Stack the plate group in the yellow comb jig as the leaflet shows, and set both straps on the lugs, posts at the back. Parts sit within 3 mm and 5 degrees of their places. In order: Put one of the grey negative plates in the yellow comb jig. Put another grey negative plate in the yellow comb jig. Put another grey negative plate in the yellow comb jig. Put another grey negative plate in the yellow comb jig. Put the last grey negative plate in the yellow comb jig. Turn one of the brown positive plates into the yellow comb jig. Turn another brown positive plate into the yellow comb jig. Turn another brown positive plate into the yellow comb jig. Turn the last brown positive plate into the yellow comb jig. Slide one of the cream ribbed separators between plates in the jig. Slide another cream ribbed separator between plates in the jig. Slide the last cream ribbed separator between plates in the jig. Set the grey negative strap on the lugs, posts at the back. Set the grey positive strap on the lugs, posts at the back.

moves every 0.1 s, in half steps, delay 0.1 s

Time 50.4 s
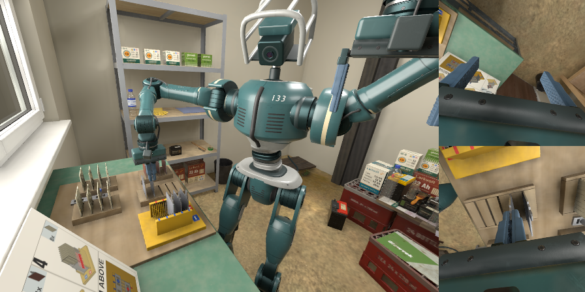C521 R442606417503600503414504449003e427527485 L563518326499600500581500441110e628480359

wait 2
R499496498
R499478498
R500452500
R500424500
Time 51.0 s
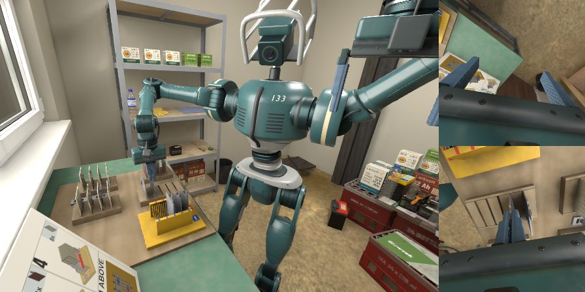C521 R442603416503600504414504449003e427526486 L563518326499600500581500441110e628480359

R503408497
R513414479e502464486
R524432456
R540456428499500503500
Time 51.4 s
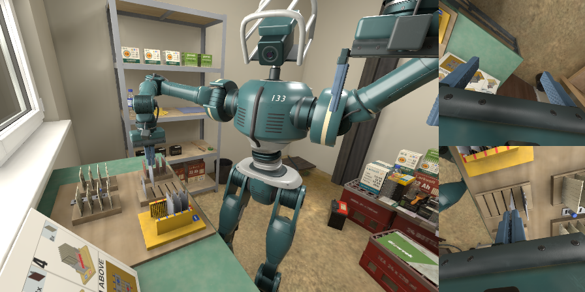C521 R443585413503600503414504449003e428519483 L563518326499600500581500441110e628480359

R553474407
R559490397499500503500
R559500397e516474379
R555512406498500501500
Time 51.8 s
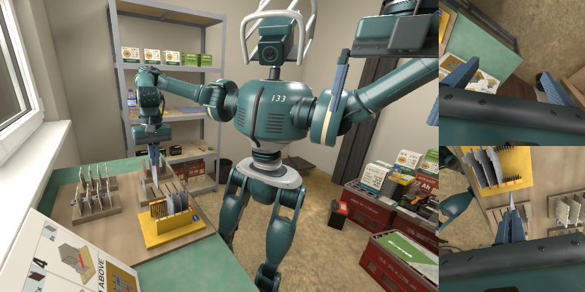C521 R454580394501600503414502449003e429513459 L563518326499600500581500441110e628480359

R545518419496500502500
R530524445
R517526469
R505518487
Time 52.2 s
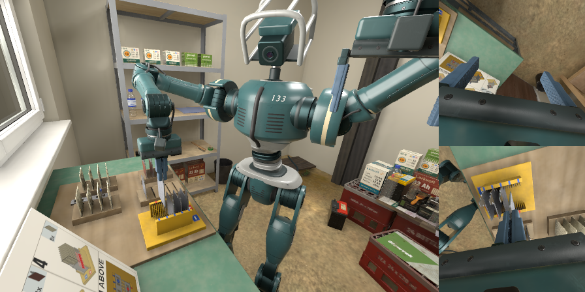C521 R463584379500600502414501449003e433513445 L563518326499600500581500441110e628480359

hold
hold
R501500502
hold
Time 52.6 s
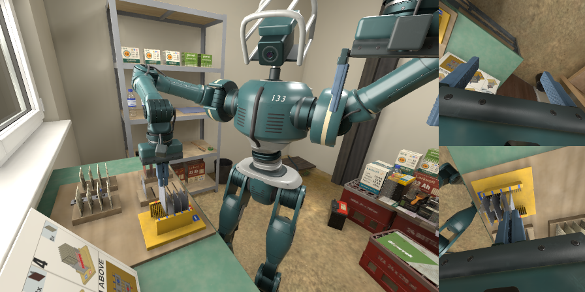C521 R463586378500600501414500449003e433514444 L563518326499600500581500441110e628480359

R498504501
R498508501
R498514501
R500520500
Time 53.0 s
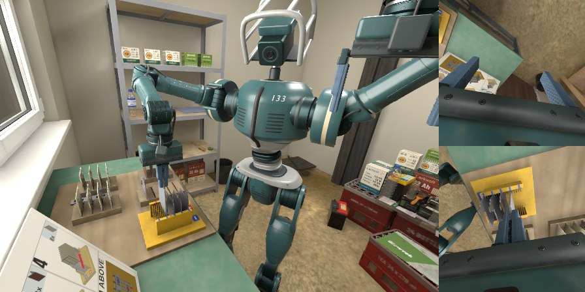C521 R463588378500600501414500449003e432515444 L563518326499600500581500441110e628480359

R500532500
R500542500
R500546500
R500544500
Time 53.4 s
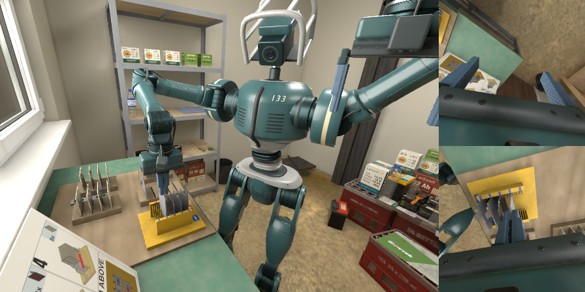C521 R463596378500600501414500449003e432519442 L563518326499600500581500441110e628480359

R500536500e502508490
R500526500e501508493
R500512500e502502495
Re501502497
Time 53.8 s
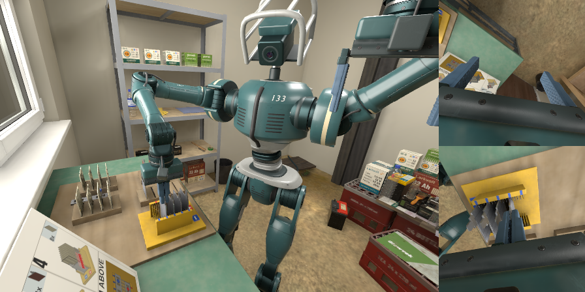C521 R463602379500600501414500449003e432521441 L563518326499600500581500441110e628480359

hold
R500500500
R500502500500500500513
hold
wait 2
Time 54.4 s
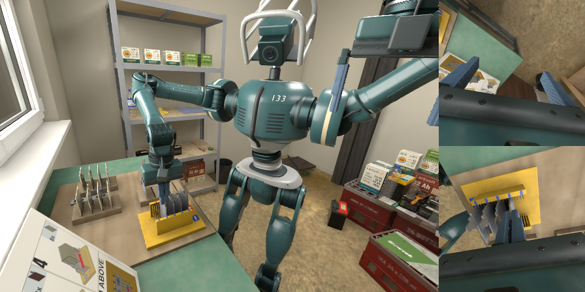C521 R463602379499600502414500449004e432521441 L563518326499600500581500441110e628480359

R500500500500500500500
hold
R500494500
R500470500
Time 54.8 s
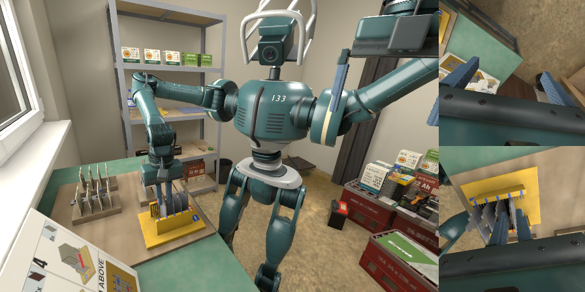C521 R463602379499600502414500449016e432520441 L563518326499600500581500441110e628480359

R497444503
R489426514
R474424531
R449442562502500499500
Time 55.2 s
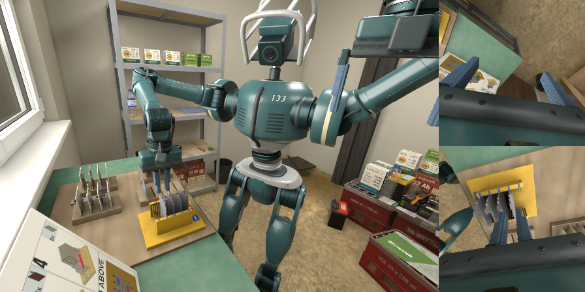C521 R460588382500600501414500449016e431515448 L563518326499600500581501441110e629480359

R427466591
R414488606503500497500e480512629
R414504606e490524625
R425524592503500497500e497532606
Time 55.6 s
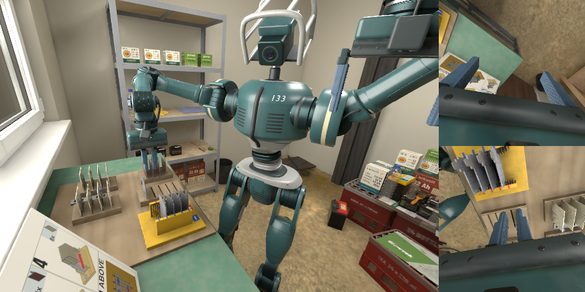C521 R444584402502600502414503449016e427517473 L563518326499600500581501441110e628480359

R437546576e501534582
R463572545
R486590517
R497582503
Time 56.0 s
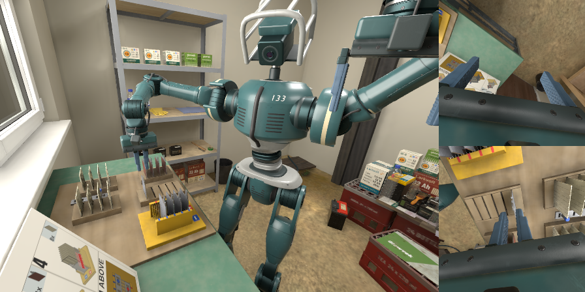C521 R435598413503600503414504449016e427524483 L563518326499600500581501441110e629480359

R500560500
R500530500
R500510500
hold
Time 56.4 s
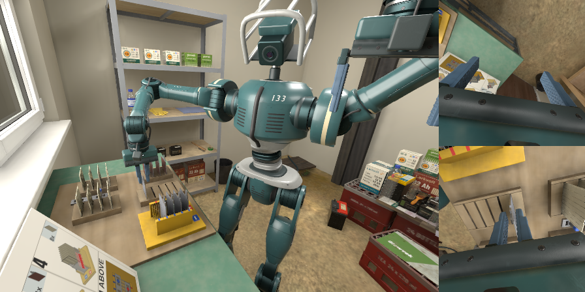C521 R435606413503600503414504449016e426527482 L563518326499600500581500441110e629480359

hold
R500500500500500500485
hold
hold
hold
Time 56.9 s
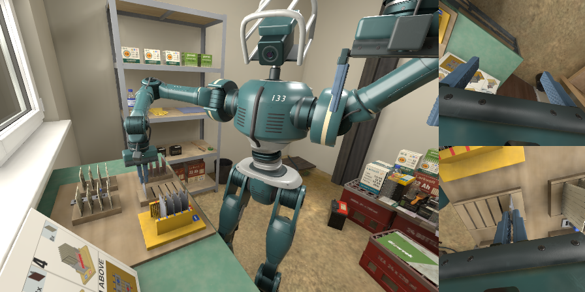C521 R435606413503600503414504449003e426527482 L563518326499600500581500441110e629480359

R500484500
R500458500
R501430497
R502410495e506470508
